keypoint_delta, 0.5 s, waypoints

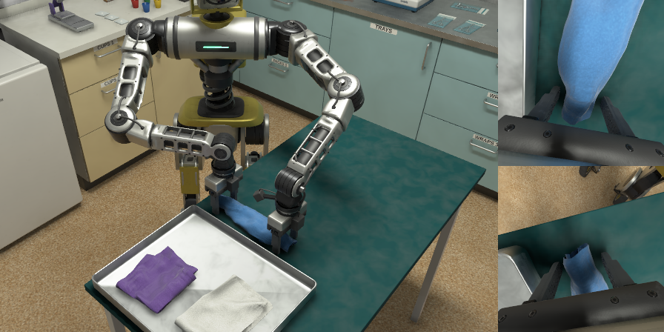R -64 989 1083, 0 100 0, 66 0 75, 67. L 107 989 931, 0 100 0, 66 0 76, 69. Base. Camera 1003, 0 62 79, 100 -1 0

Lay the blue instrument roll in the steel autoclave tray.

R501500500507500508491500490 L500500500496500495504499504 B500500500
